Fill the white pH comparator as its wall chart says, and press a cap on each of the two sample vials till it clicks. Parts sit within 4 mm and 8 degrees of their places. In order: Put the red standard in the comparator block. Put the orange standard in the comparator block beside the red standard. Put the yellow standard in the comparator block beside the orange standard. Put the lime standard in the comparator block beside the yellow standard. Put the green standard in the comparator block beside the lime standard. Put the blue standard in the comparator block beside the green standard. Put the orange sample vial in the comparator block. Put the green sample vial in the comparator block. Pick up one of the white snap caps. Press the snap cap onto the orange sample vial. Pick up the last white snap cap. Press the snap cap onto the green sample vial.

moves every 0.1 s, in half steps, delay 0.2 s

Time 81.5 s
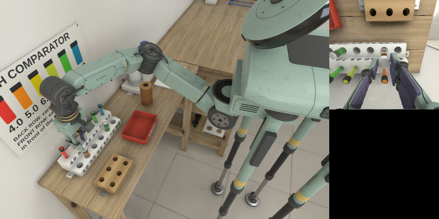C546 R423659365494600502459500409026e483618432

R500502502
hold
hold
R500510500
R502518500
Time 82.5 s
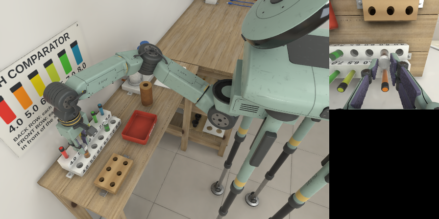C546 R423664365494600502459500409026e483620433

R500502500
hold
hold
R500508500
R500516500
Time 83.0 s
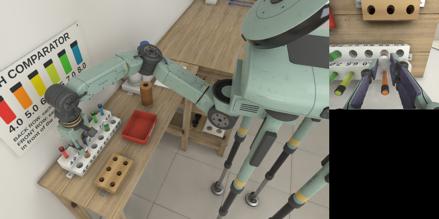C546 R423666365494600502459500409026e483621433

R500522500
R500524500
R498524502
R498522502
R498510502
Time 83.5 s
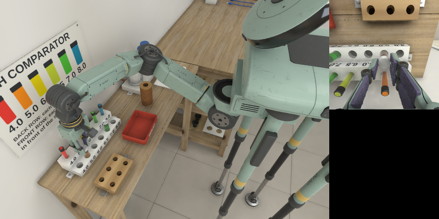C546 R424666365493600502459499409026e483621434

R498496500
R500484500
R500478500
R500484500
R500494500
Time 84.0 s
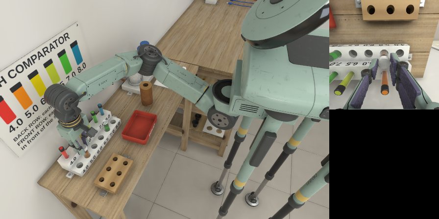C546 R423665365494600502459500409026e483620433

hold
hold
R500508500
R500516500
R500516500
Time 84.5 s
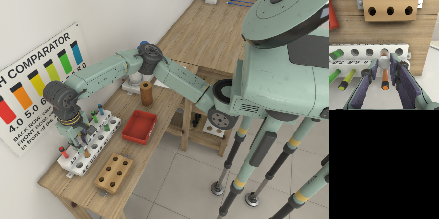C546 R423663365494600502459500409026e483619433

R500510500
hold
R500502500
hold
hold
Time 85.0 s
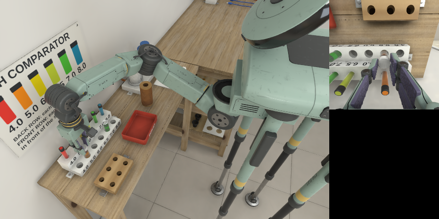C546 R423666365494600502459500409026e483621433

R500500500500500500514
hold
hold
hold
hold
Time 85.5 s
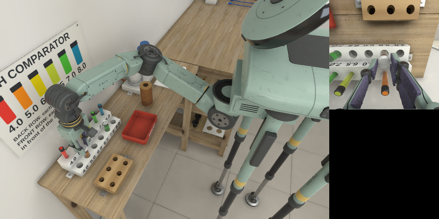C546 R423666365494600502459500409030e483621433

hold
hold
hold
R502486502
R510470506
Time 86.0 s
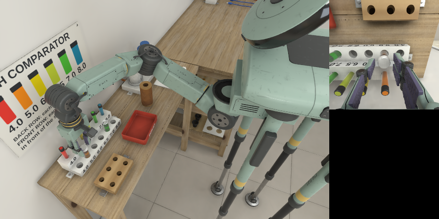C546 R423666365494600502459500409040e483621433

R534464522500502500500
R560470541
R575482557500506498500
R583494563500508498500
R585504567500508498500
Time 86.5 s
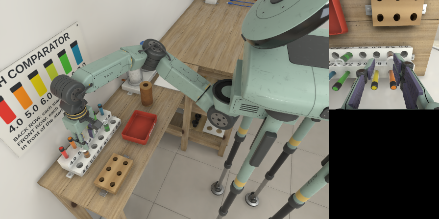C546 R430660370493600502458499409040e488617439

R585508569500508496500
R581510569500508496500
R579512571500508496503
R579512573500508496503
R575512573500508496500
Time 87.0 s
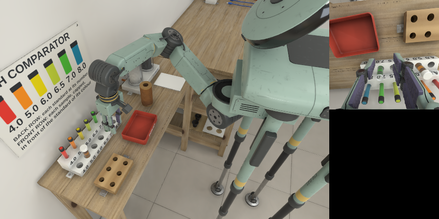C546 R453660388494600503452499412040e506617460

R573512575500508496500e591520557
R573512579500508498500
R571512581500508498500
R569512583498508496500e608532539
R567512585498508496500e624512525
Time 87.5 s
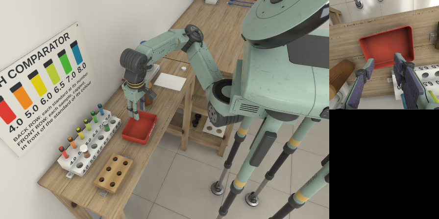C546 R473663408495600503445500416043e530623476

R563510585500508498500e626506513
R561510587500508498500e630500501
R561512589500508496500e626506493
R557512591500508498500e622500481
R553512591500508498500e608506477
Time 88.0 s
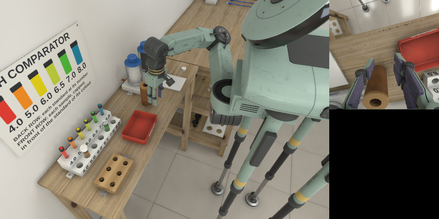C546 R491666431497600502439499421043e563628483

R553510593500510498500e602496467
R549512593500508498500e586504469
R547510597500508498500e576500467
R545512596500508498500e564496467
R543512596502508498500e548504475
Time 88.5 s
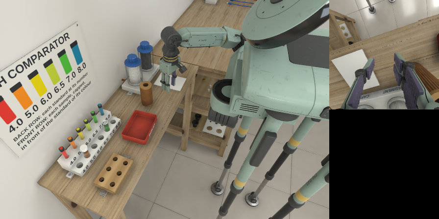C546 R506669456498600501433500426043e593629476

R541512598502508500500e536518484
R537512598500508500500e526514488
R535512598500508498500e518488484
R533514600502508498500e510486488
R529514596502508498500
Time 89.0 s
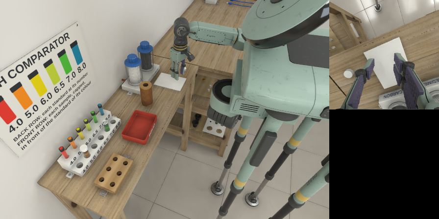C546 R518673482499600500428499431043e606632470

R523516588502506500500
R517516570502504500500
R509514548
R504512528
R500508512
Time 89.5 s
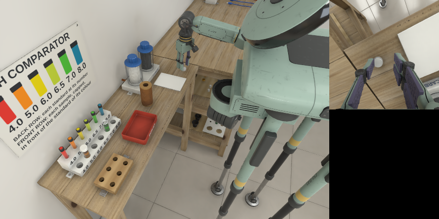C546 R526677507500600499424499436043e606632469

hold
hold
hold
R498514500
R498528502
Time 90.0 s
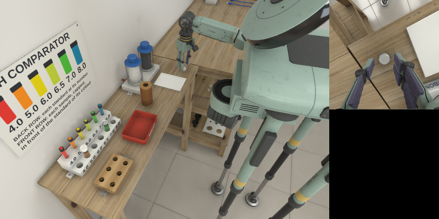C546 R526678510500600500423500436043e606634470

R498530502
R498522500
R500510498
hold
hold
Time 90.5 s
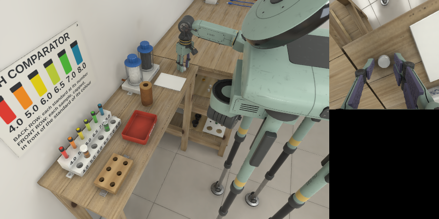C546 R526684510500600500423500436043e606636471

R500500500500500500460
R500500500500500500460
R500500500500500500460
R500500500500500500464
hold
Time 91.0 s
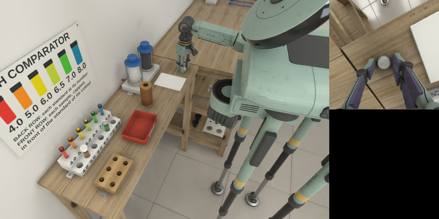C546 R526684510500600500423500436036e606636471

hold
hold
hold
hold
hold
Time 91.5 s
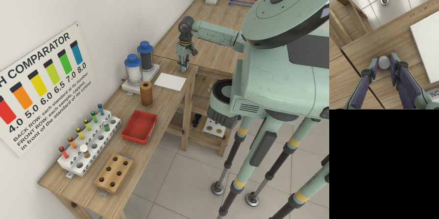C546 R526684510500600500423500436026e606636471

R500484502
R500464500
R498434498
R492412492
R478408474e478446496
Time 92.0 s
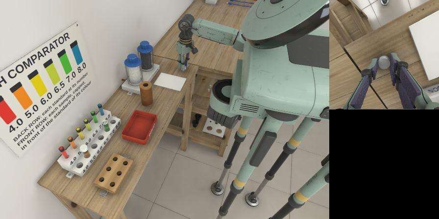C546 R526681510500600500423500436025e606635471

R464416456e472446496
R451434437e470454498
R441452425e466468506
R437470421e460482514
R435480417498500500500e454496522
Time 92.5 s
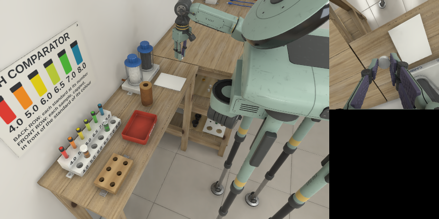C546 R519658501500600501423500436025e600622469

R435488415e452494519
R433492413e444494519
R433494415e438496519
R433494417e430502523
R433492415e424498519
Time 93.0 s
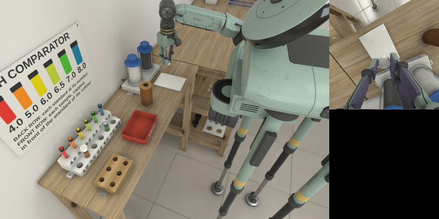C546 R501653478500600501423501436025e587618474

R433492413e416498515
R433492415e416490507
R433492417
R433492415
R435494417
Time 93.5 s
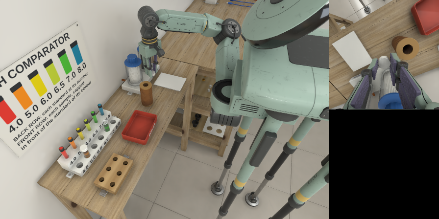C546 R482651455500600501423501436025e565616478

R431492413e400494487
R431492413e398498483
R433494415e404490471
R435492415e400504469
R433494415e400506463
